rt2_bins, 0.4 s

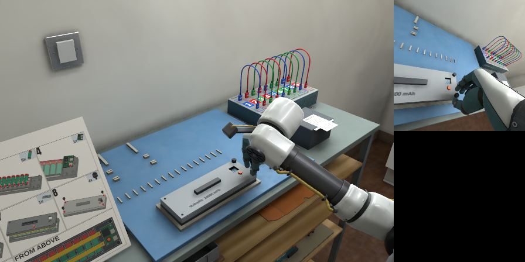R 459 -327 73, 0 0 -100, 64 -77 0, 18, tips 15 30 124, 20 63 125, 4 63 126, -13 64 122, -28 66 110. Base. Camera 220 334 595, 45 -73 -51, -86 -51 -1

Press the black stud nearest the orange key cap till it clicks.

0 125 133 119 129 129 128 206 128 128 128 128 128 128 128 128 128 128 128 128 128 128 128 128 128 128
